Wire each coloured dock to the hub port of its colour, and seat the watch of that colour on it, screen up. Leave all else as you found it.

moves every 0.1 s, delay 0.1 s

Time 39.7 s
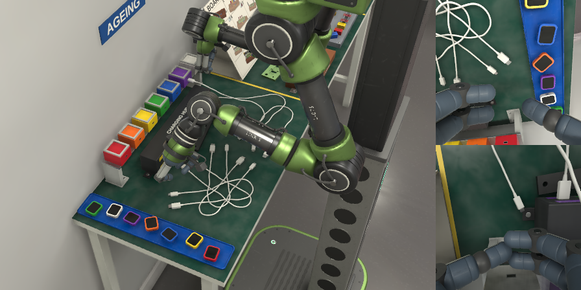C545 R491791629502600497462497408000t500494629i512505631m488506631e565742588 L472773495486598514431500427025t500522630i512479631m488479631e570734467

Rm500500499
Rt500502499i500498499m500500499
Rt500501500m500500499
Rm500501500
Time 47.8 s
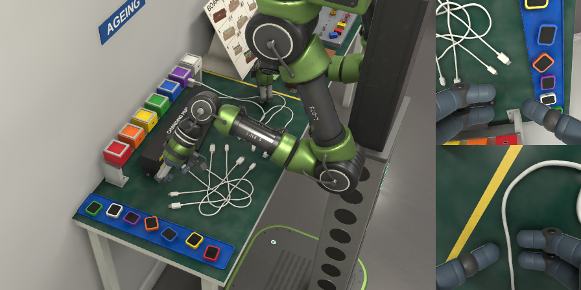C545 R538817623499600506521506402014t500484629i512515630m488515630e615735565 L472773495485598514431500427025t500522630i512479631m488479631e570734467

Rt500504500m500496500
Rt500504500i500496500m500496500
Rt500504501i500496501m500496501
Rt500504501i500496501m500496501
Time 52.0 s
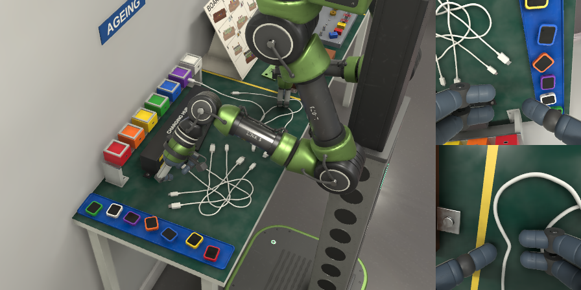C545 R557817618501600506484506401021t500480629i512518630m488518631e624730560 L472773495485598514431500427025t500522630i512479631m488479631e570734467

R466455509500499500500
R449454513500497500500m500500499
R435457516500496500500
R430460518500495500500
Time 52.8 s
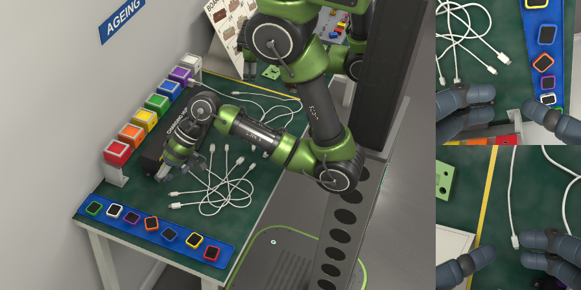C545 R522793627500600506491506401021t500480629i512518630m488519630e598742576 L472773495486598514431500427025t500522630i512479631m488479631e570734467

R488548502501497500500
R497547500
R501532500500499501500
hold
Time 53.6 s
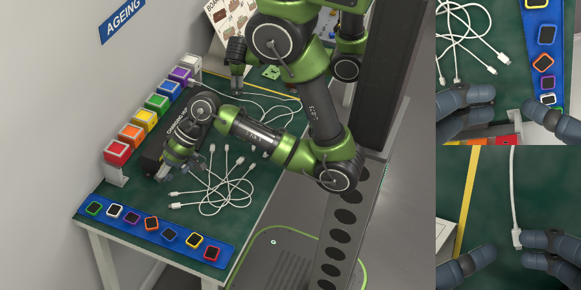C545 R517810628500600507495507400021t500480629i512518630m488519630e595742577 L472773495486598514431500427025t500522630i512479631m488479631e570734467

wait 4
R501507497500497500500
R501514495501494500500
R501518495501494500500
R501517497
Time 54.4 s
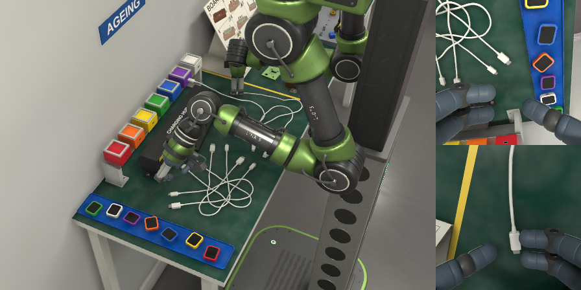C545 R517813627500600507499507400021t500480629i512518630m488519630e596742577 L472773495486598514431500427025t500522630i512479631m488479631e570734467

R501513499
R500509500
R500505500
hold
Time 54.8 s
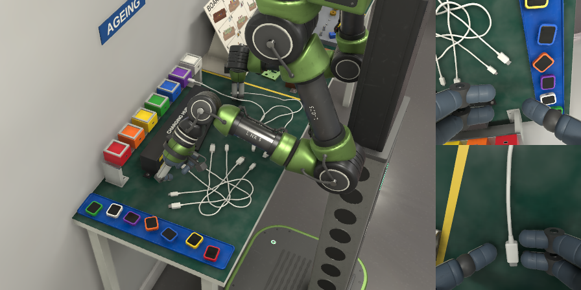C545 R517817627500600508501508400021t500480629i512518630m488519630e596742577 L472773495486598514431500427025t500522630i512479631m488479631e570734467

Ri500500501m500500501
Rt500505500i500496501m500496501
hold
hold
Rt500505500i500495500m500495500
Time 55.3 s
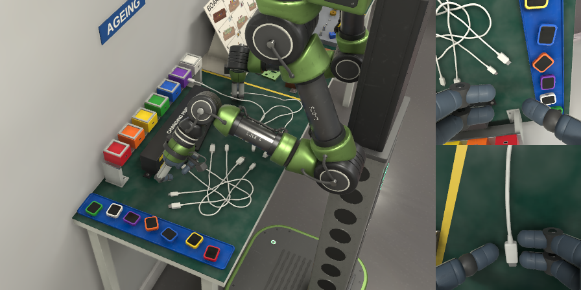C545 R517817627500600507501507400014t500485629i512515630m488516630e596742577 L472773495486598514431500427025t500522630i512479631m488479631e570734467

Rt500505500i500495500m500495500
Rt500505500i500495500m500495500
Rt500499500i500495500m500500501
Rt500501500i500500501
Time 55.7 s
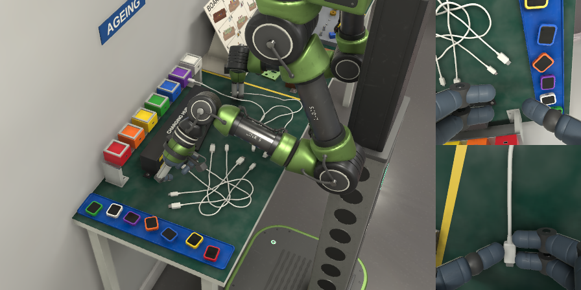C545 R516817627500600508501508400007t500488630i512511630m488513631e596742577 L472773495486598514431500427025t500522630i512479631m488479631e570734467

Rt500503498i500499499m500498499
Rt500505498i500498499m500497499
hold
hold
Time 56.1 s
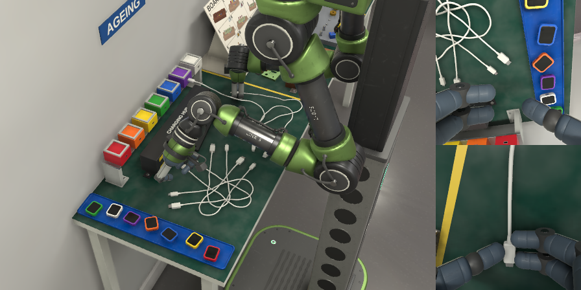C545 R516817627500600508501508400006t500489629i512511630m488512630e596742577 L472773495486598514431500427025t500522630i512479631m488479631e570734467

R501496500
R501490500
R501480500
R500471499499501500500t500503499i500498499
R500459499499504500500t500502499m500498499
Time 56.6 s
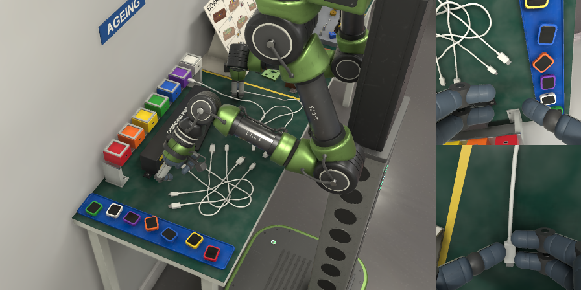C545 R517813627500600508501508400005t500489629i512511631m488512631e597742577 L472773495486598514431500427025t500522630i512479631m488479631e570734467

R499448499499508499500
R494439500498513499500
R485438500498516499500
R467448500497517499500t500503498m500497499
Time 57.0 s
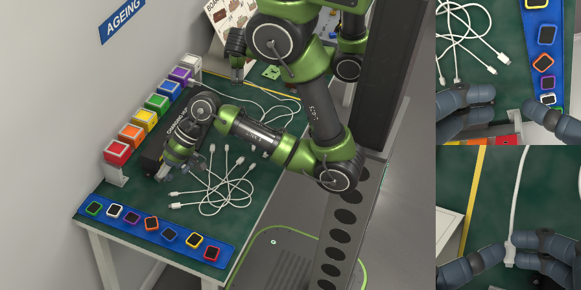C545 R515793627501600506488506401006t500489629i512511631m488512631e594743578 L472773495485598514431500427025t500522630i512479631m488479631e570734467

R451463500497517499500
R444483501498515499500
R447500502498513499500
R460515503499509500500
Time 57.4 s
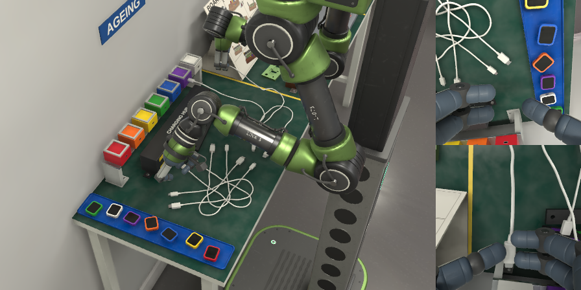C545 R500785627502600503472504404005t500489629i512511631m488512631e573743585 L472773495486598514431500427025t500522630i512479631m488479631e570734467

R474522504499505500500t500502499
R488519503
Ri500498499
Rt500503499m500496498
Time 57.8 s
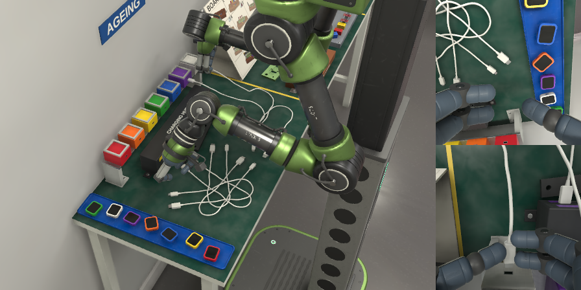C545 R491791628503600502467503406005t500489629i512511630m488512631e567742587 L471773495486598514431500427025t500522630i512479631m488479631e570734467

hold
hold
R498499501496499501500
R497499503491498501500
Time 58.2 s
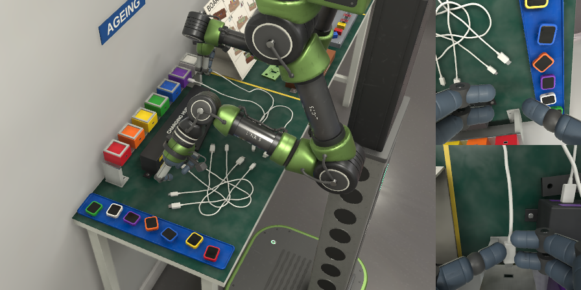C545 R491791628503600501467502406005t500490629i512511630m488512631e566742587 L472773495486598514431500427025t500522630i512479631m488479631e570734467

R496498504487497501500
R496498504487496501500
R496499503491497501500
R496500502
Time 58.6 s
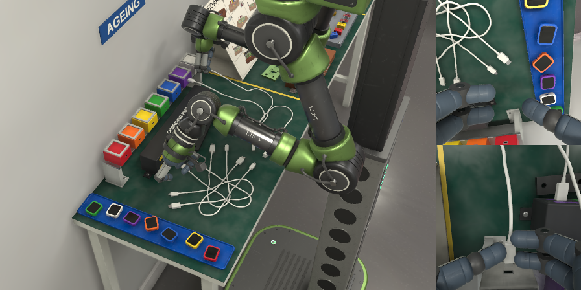C545 R490791629502599488470490405005t500490629i512511630m488512631e563742589 L472773495486598514431500427025t500522630i512479631m488479631e570734467

R496501502
R496500502
hold
hold
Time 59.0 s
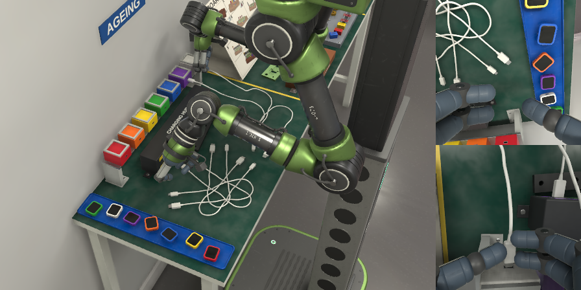C545 R488791630502599486471487405004t500490629i512511630m488512631e562742590 L472773495486598514431500427025t500522630i512479631m488479631e570734467

hold
Ri500497499m500496498
R497499502499499501500
R494498504498497501500t500501500
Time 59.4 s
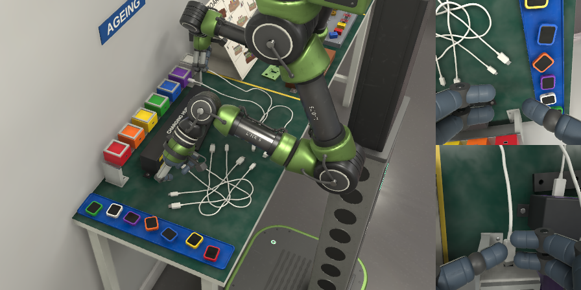C545 R488791630502599486471487405003t500491629i512510630m488512630e562741590 L472773495486598514431500427025t500522630i512479631m488479631e570734467

R492497505497496502500
R489496507497495502500t500502499i500497498
R487496508496495503500t500503499m500495498
R485496509497495503500t500504497i500496497
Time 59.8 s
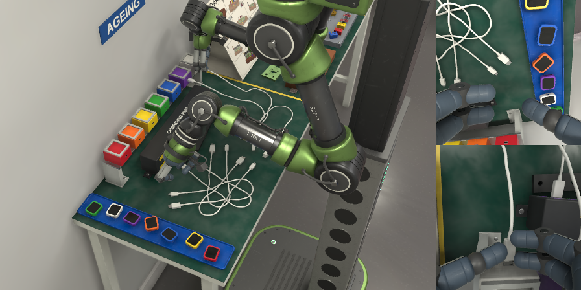C545 R487791631501598482476483404003t500491629i512511631m488512631e561741591 L472773495485598514431500428025t500522630i512479631m488479631e570734467

R488498507t500504497i500495497
Rt500502499i500496498m500495498
hold
hold
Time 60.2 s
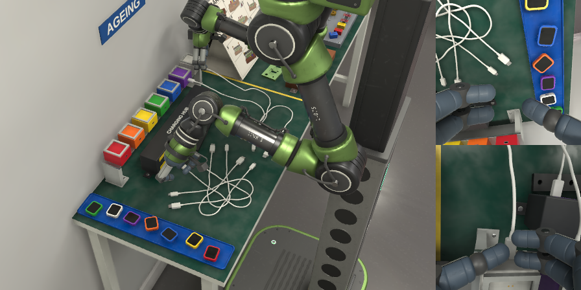C545 R487790631501598480479480404002t500492628i512512632m488512631e561741591 L473773495485598514431500428025t500522630i512479631m488479631e570734467

hold
R489497506
R489495506
hold
hold
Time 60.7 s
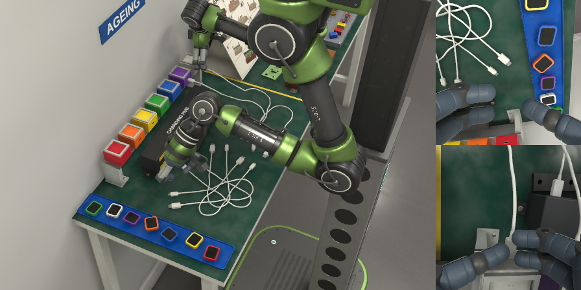C545 R487790631501598480479480404002t500492628i512512632m488513632e561741591 L472773495485598514431500427025t500522630i512479631m488479631e570734467

R495496503
R500496500i500496498m500496498
R501496499t500500499i500499499m500499499
Rt500499500i500502501m500501500
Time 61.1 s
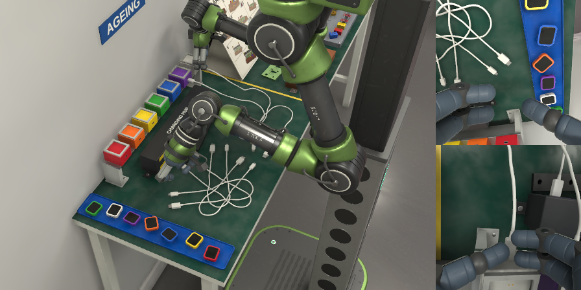C545 R487790631500598480479480404001t500492628i512510631m488512632e562741591 L472773495485598514431500427025t500522630i512479631m488479631e570734467

Rt500498500i500505501m500503500
Rt500496500i500506501m500504500
R500497500t500495500i500506500m500505499
Rt500489501i500506500m500509499
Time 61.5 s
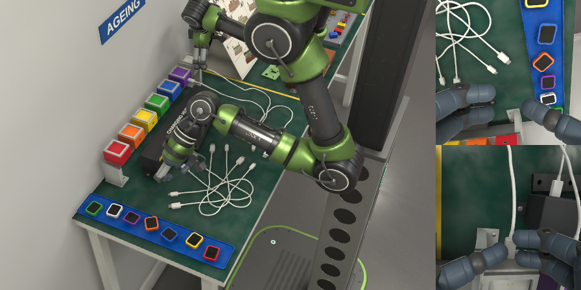C545 R487790631500598480479480404008t500490629i512514632m488515632e562741591 L472773496486598514431500427025t500522630i512479631m488479631e570734467

Rt500488500i500504499m500508498
Rt500489501
R501499500499500500500t500492500m500500499
Rm500497501
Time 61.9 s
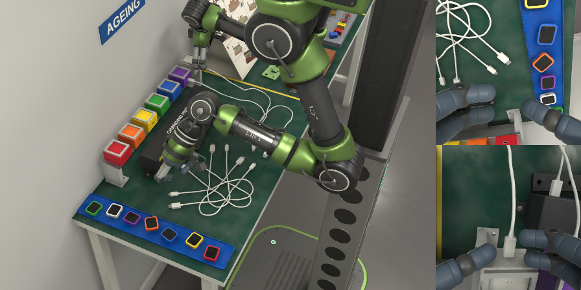C545 R487789631500598480479481404026t500478629i512519631m488523630e562741591 L471773495486598514431500427025t500522630i512479631m488479631e570734467

Rt500498500
Rt500498500i500499500m500501500
R501500499t500503499i500498499m500499499
Rt500505499i500497499
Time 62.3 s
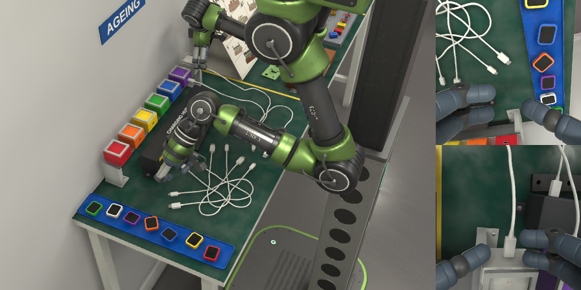C545 R487789631500598479479480404027t500475629i512518630m488521630e562741591 L472773495486598514431500427025t500522630i512479631m488479631e570734467

hold
hold
Rt500502499m500498499
R502497499t500502500
R506487497t500501500i500501500m500499500
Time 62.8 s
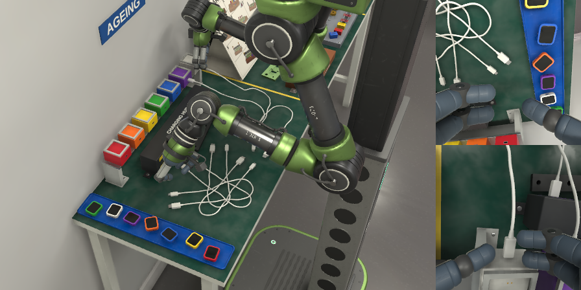C545 R487789631500598479479480404021t500479628i512516630m488519630e562741591 L472773496486598514431500427025t500522630i512479631m488479631e570734467

R512477493501499500500t500499501i500503501m500501501
R525476483502494500500t500498501i500505501m500502501
R537483472504489500500m500502501
R543497457505482500500
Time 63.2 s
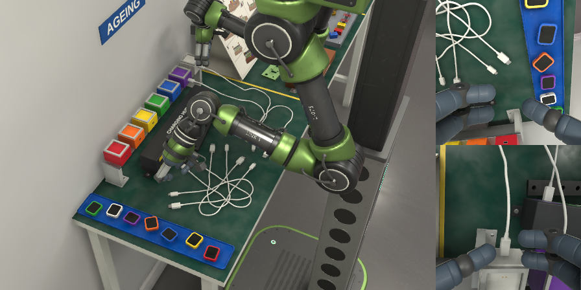C545 R494783626501598481485482403024t500479629i512520631m488520630e569743588 L471773496486598513431500427025t500522630i512479631m488479631e570734467

R542508446507477500500
R538515438508472501500
R536519436508470502500
R535520436508469503500
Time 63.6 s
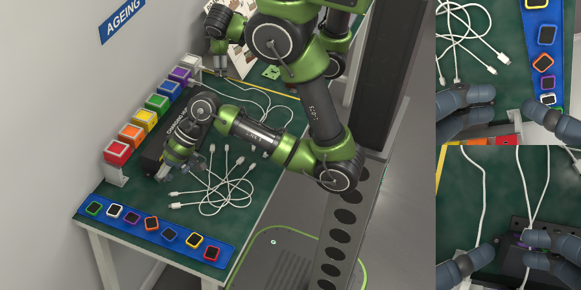C545 R505786610504599490509490401025t500478629i512521631m488521631e591743581 L472773495486598514431500427025t500522630i512479631m488479631e570734467

R535520436508469504500
R534521437507470505500
R533523439506471505500
R528530449504475505500
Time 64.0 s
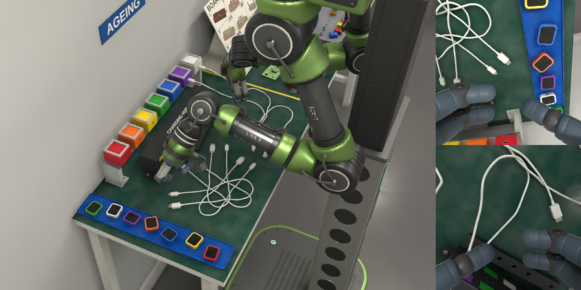C545 R518793587501600502547502412025t500478629i512521631m488521631e609739590 L472773495486598514431500427025t500522630i512479631m488479631e570734467

R521537461503479504500
R513541477502485503500
R506539488501490502500
R502527495
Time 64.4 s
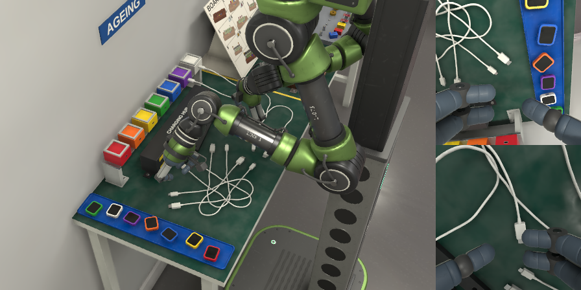C545 R523804577496600506563507422025t500478629i512521631m488521631e612737599 L472773495486598514431500427025t500522630i512479631m488479631e570734467

R501514498
hold
hold
R500500500
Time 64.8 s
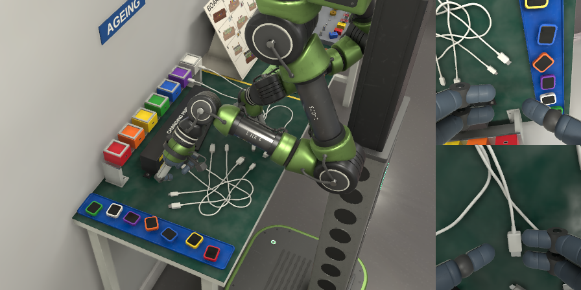C545 R523810576495600505565507424025t500478629i512521631m488521631e612737599 L472773495486598514431500427025t500522630i512479631m488479631e570734467

hold
hold
R500500500
R499500500
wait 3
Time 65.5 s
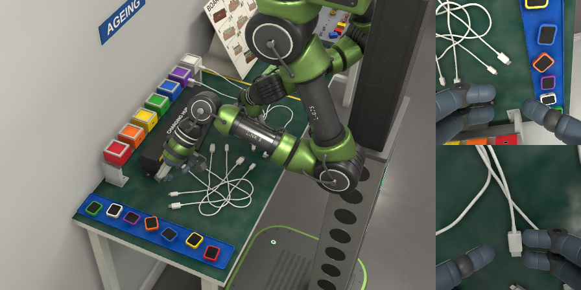C545 R523810576495600505565507424025t500478629i512521631m488521631e612737599 L472773495486598514431500427025t500522630i512479631m488479631e570734467

R500504499500495500500
R500507498500491500500
R501510498500487500500
R501511498500487500500
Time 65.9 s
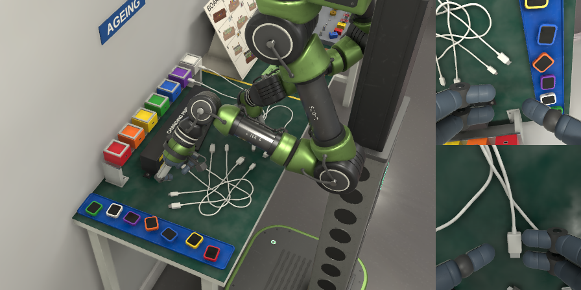C545 R523811576495600505571507430025t500478629i512521631m488521631e612736599 L472773495486598514431500427025t500522630i512479631m488479631e570734467

R501513499500490500500
R500513499
R500510500
hold
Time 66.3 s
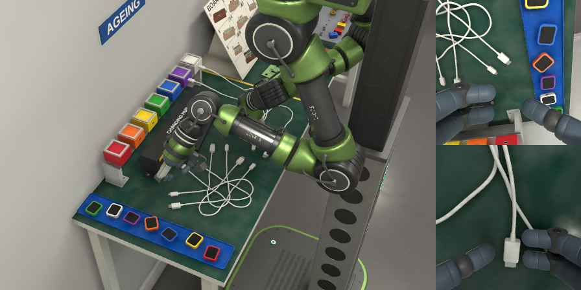C545 R523816576495600505577507436025t500478629i512521631m488521631e613736599 L472773495486598514431500427025t500522630i512479631m488479631e570734467

R497502502
R495501504
R493501505
R493501506i500497500
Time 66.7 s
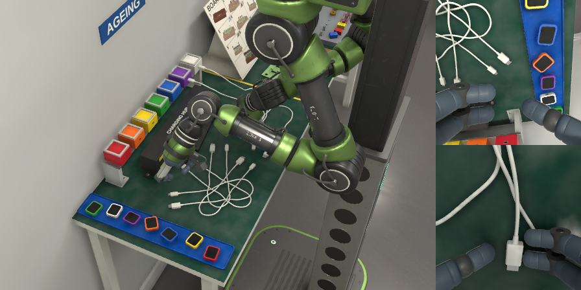C545 R522816576495600504577507436027t500478629i512525631m488521631e613737598 L472773495485598514431500427025t500522630i512479631m488479631e570734467

R496503503i500495499
R499504501i500493499
Rt500504501i500497499m500495500
R500504500i500498499
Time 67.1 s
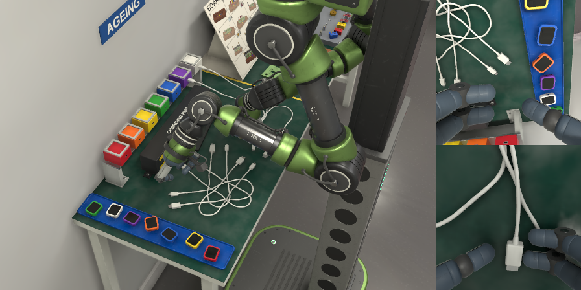C545 R522816577495600505577507436027t500479629i512527631m488520631e613737597 L472773495485598514431500427025t500522630i512479631m488479631e570734467

Rt500505500i500499500m500495500
Rt500505500i500500501m500495500
Rt500505500i500500501m500495500
Rt500505500m500495500
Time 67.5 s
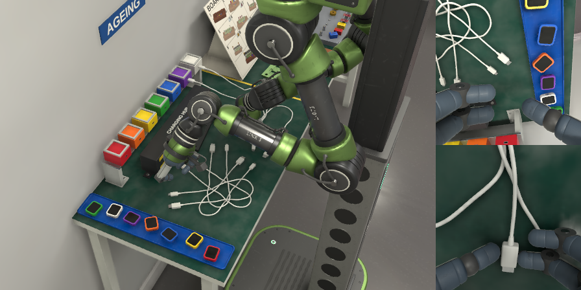C545 R522816577495600505577506436019t500485630i512527630m488514631e613737598 L472773495485598514431500427025t500522630i512479631m488479631e570734467

Rt500501500m500499500
Rt500503498i500497500m500497498
Rt500504497i500496500m500496498
hold
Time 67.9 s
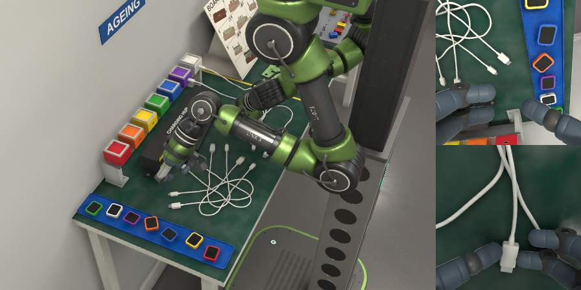C545 R522816577495600504577506436017t500486629i512527629m488514631e613737598 L472773495485598514431500427025t500522630i512479631m488479631e570734467

hold
hold
Rt500504498i500496500m500495498
R499501501t500505498i500495500
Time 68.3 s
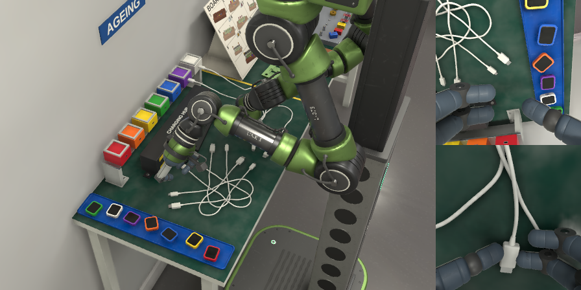C545 R522816577495600505577507436016t500487629i512526629m488514631e613737598 L472773495485598514431500427025t500522630i512479631m488479631e570734467

hold
Rm500494497
hold
hold
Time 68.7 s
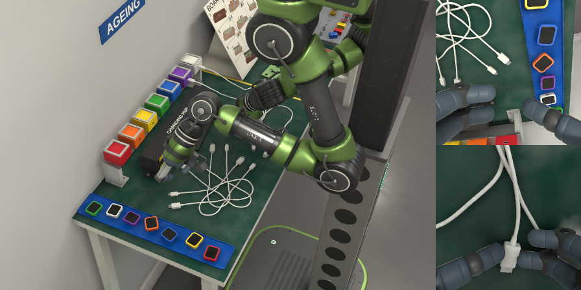C545 R522816577495600505577507436015t500488628i512526630m488514632e613737598 L472773495485598514431500427025t500522630i512479631m488479631e570734467

R500497500m500494497
R500491500
R500480500500502500500
R499468500500505500500
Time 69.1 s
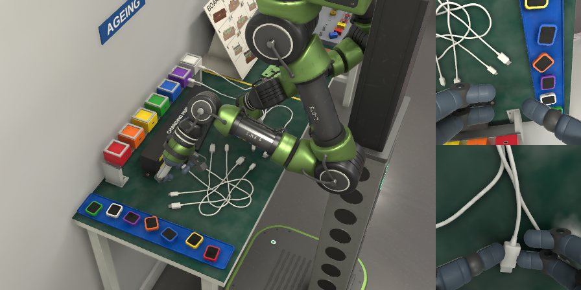C545 R522813577495600505576507435013t500488628i512522629m488514632e613736598 L472773495486598514431500427025t500522630i512479631m488479631e570734467

R494454500498514499500
R485446500497524499500
R467448500495535499500
R449458500494543499500
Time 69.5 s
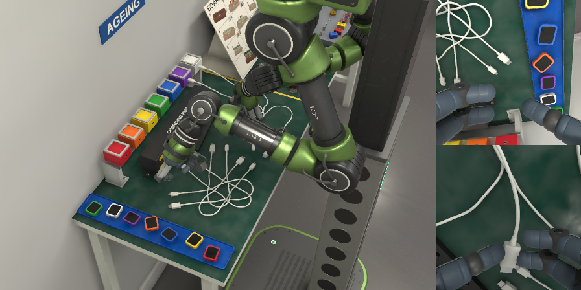C545 R517798577496600502560504420013t500488628i512522629m488514632e609738595 L472773495485598514431500427025t500522630i512479631m488479631e570734467

R436475501493547499500
R433492502493547499500
R446516504494543500500
R464536505495536501500
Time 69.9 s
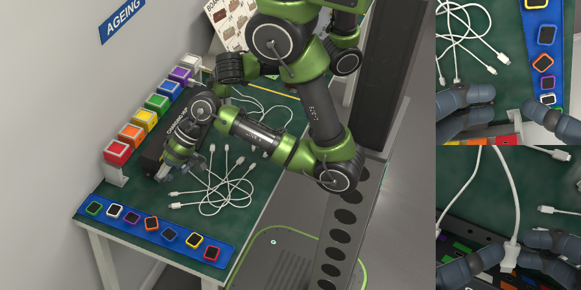C545 R497794577497600496511496401013t500488628i512522629m488514632e584744584 L471773495486598514431500427025t500522630i512479631m488479631e570734467

R481545506497526502500
R490542505498516502500
R496527503
R499514501
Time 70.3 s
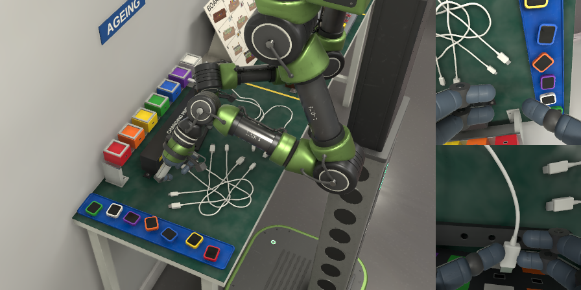C545 R491807579494600494487493401013t500488628i512522629m488514632e576744582 L472773495486598514431500427025t500522630i512479631m488479631e570734467

hold
hold
hold
hold
hold
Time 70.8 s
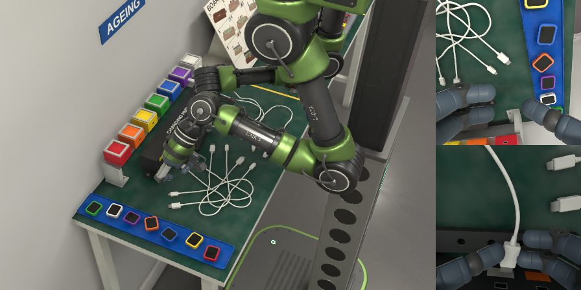C545 R491808579494600494487493401013t500488628i512522629m488514632e576744582 L472773495486598514431500427025t500522630i512479631m488479631e570734467

hold
R502499500
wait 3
R494500504
R488500506501501500500
